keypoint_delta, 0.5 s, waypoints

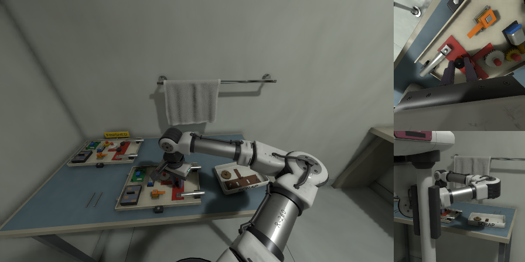R -79 484 330, 1 100 0, -90 1 43, 23. Base. Camera 520, 0 56 83, 100 0 0

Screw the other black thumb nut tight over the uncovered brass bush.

R500500499458501488541500515 B500500500
